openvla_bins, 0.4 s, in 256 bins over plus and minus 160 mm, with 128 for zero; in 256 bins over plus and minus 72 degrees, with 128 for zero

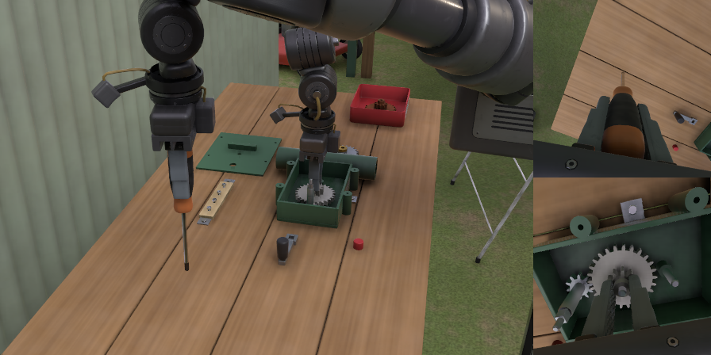R 99 8 1345, 1 87 49, 24 -48 85, 17. L -109 6 863, 1 87 49, 3 -49 87, 29. Base. Camera 721, -1 -87 -49

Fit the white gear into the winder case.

128 130 129 128 128 128 74 128 128 128 128 128 128 1 128 128 128
